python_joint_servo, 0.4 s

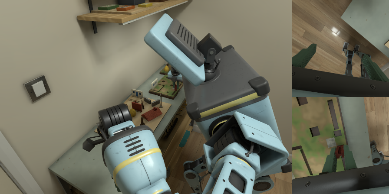R joints 129 126 -105 137 -107 96 -53, 195 -535 59, -7 -16 -98, -91 42 0, 18. L joints 145 64 -93 120 110 -102 58, 408 301 244, -1 0 -100, 0 -100 0, 110. Torso joints 376. Base. Camera 290 624 741, 10 -82 -56, -100 -9 -4
right.servo_j([2.252, 2.191, -1.829, 2.396, -1.866, 1.671, -0.923])
right.gripper.move(0.018)
left.servo_j([2.529, 1.118, -1.623, 2.094, 1.924, -1.779, 1.010])
left.gripper.move(0.110)
torso.move(0.376)
base.move(0.000, 0.000, 0.000)

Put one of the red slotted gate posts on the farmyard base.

right.servo_j([2.242, 2.188, -1.860, 2.391, -1.891, 1.638, -0.918])
right.gripper.move(0.007)
left.servo_j([2.529, 1.116, -1.624, 2.094, 1.924, -1.779, 1.010])
